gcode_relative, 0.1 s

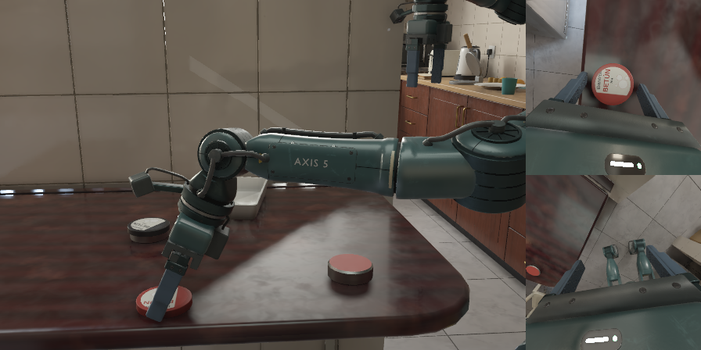R 415 36 1077, 0 0 -100, 0 -100 0, 110. L 456 716 839, 33 28 -90, 65 -76 0, 88. Camera -50 1094 1165, 64 -73 -26, -75 -66 -1

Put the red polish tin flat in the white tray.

T2 G91 G1 X0.3 Y-0.2 Z-0.4
